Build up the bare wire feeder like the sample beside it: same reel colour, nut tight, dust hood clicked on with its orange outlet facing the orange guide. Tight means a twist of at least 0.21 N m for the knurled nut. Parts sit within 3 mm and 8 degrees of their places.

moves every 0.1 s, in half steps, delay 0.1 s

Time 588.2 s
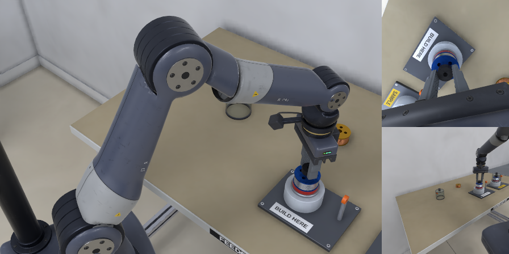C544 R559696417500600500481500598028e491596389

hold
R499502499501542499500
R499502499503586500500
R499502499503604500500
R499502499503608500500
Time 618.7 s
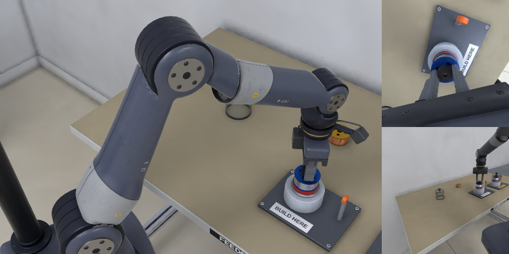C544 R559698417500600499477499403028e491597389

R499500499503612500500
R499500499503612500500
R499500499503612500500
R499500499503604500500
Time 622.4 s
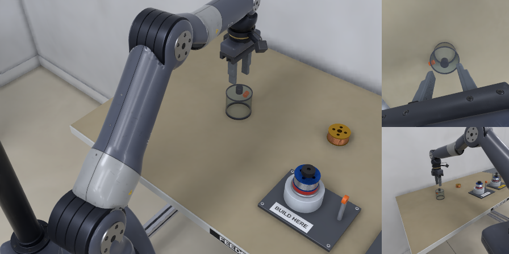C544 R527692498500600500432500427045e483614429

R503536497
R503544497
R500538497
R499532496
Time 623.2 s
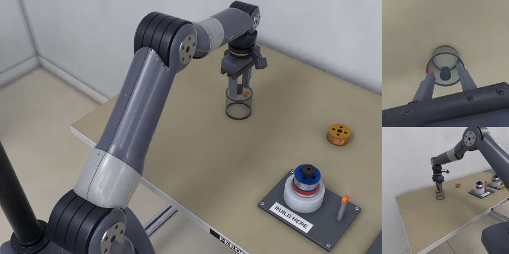C544 R528704498500600500432500427045e485617431

hold
R499498499501498499460
R499498499501498499460
R499498499500500500460
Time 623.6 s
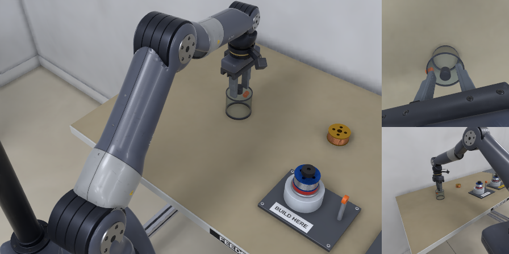C544 R528704498500600500432500427041e485617431

hold
hold
hold
R499498496
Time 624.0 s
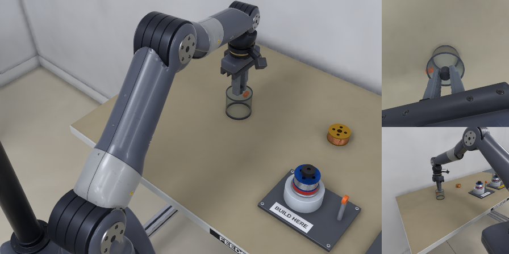C544 R528704498500600500432500427018e485617431

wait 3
R499474496500508500500
R503448489500520500500
R512432465500534500500
R521430440500546500500
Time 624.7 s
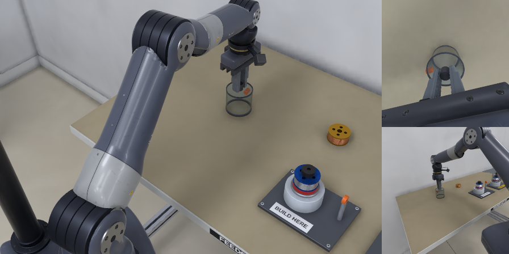C544 R528699497500600500427500431018e484615429

R529442419500552500500
R533458408500554500500
R533468402500554500500
R534468401500554500500
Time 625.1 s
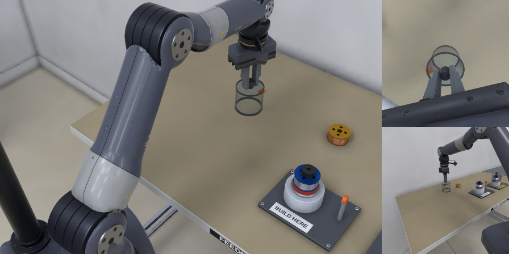C544 R534687482500600500407500462018e484605418

R536470400500554500500
R536470400499554501500
R534470401499554501500
R536470403500554500500
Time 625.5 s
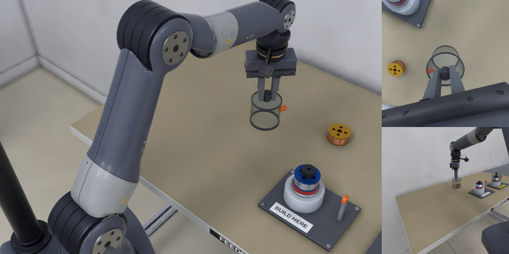C544 R542681461500600500400500502018e483598405

R536470403500554500500
R534470404500552500500
R533470402500552500500
R533470402500554500500
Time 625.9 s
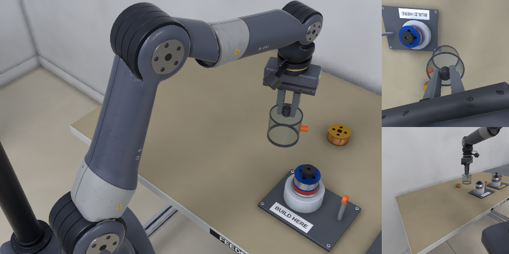C544 R550675441500600501409500542018e482593395

R533476408497550500500
R531484415497546500500
R521502440500536500500
R510518469500524500500
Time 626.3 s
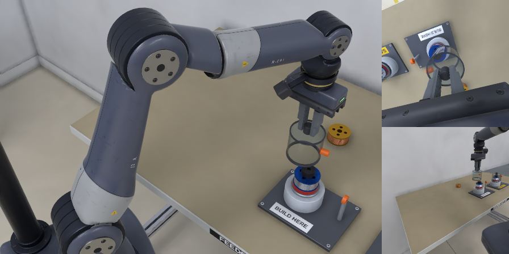C544 R556670423500600500428500570018e482592387

R503516489500512500500
hold
hold
R499498499
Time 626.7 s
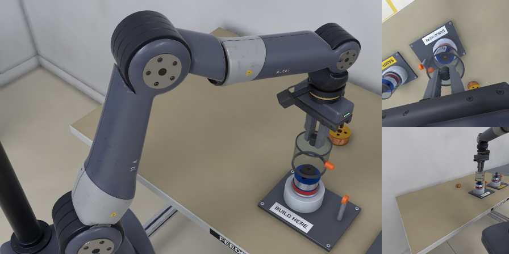C544 R559673417500600500440500580018e483592386

R499502499
R499522499
R499544499
R500558497
R501560499
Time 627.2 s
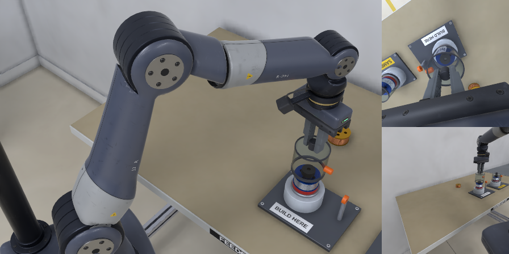C544 R559678417500600500440500580018e484592386

R499552499
R499536499
R499528499
R499524499
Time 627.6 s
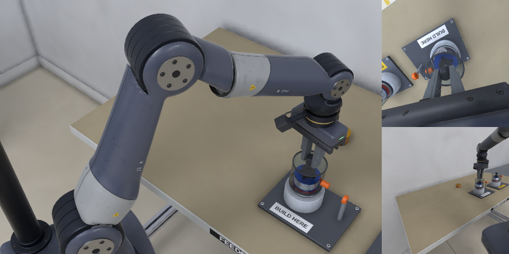C544 R559689417500600500440500580018e488594388

R499522499
R499526499
R499528499
R497524497
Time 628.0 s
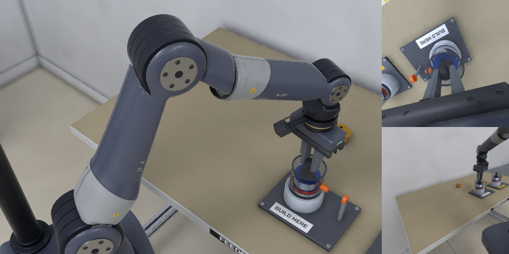C544 R559692417501600500440500580018e489595388

R497516497
R497506497
R497500497
R497494497
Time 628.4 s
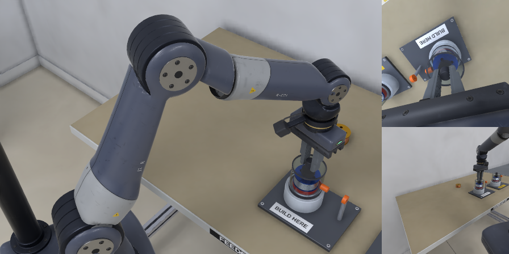C544 R559692417501600501440500580018e489595388

R497492497
hold
hold
R497492497499500501516
hold
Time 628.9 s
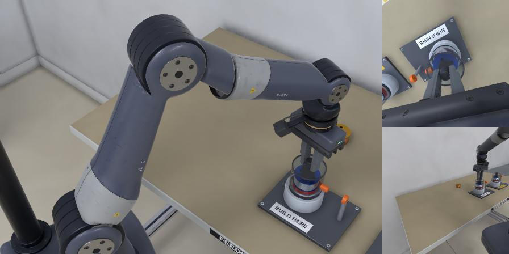C544 R559692417501600501440500580018e488595388

hold
hold
R500486500500500500536
R500462500
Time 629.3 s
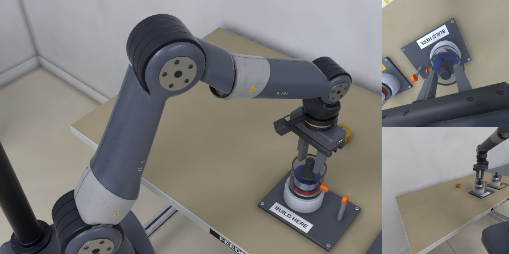C544 R559691417500600500440500580034e488595388

R499436499
R497418497
R499420499
R499438499
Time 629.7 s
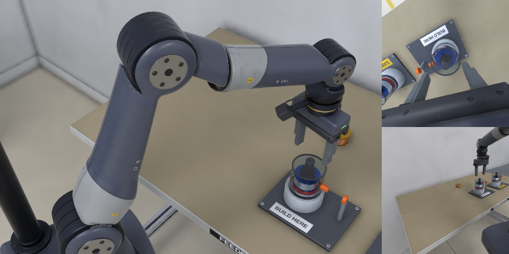C544 R559679417501600500440500580070e484592386

R499462499
R499484499
hold
hold
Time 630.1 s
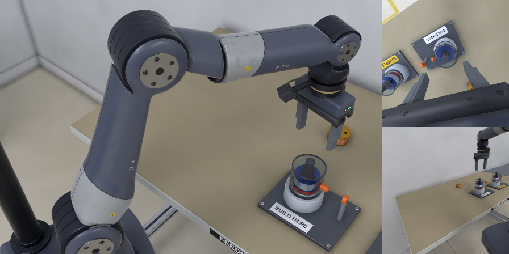C544 R559669417500600500440500580070e482591386

hold
hold
R499500499
hold
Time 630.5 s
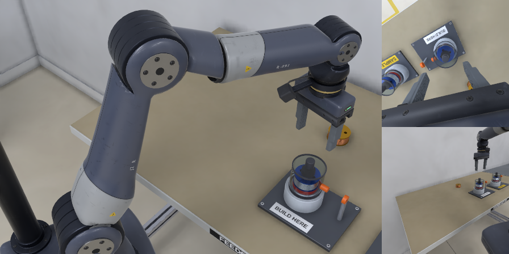C544 R559670417500600500440500580070e482591386

R499500499
hold
hold
hold
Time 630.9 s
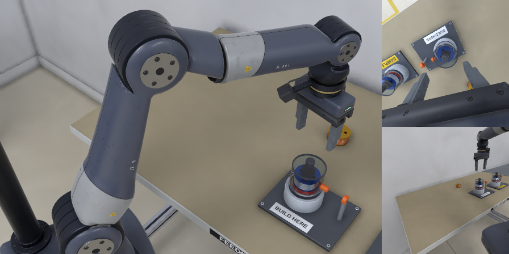C544 R559670417500600500440500580070e482591386

done
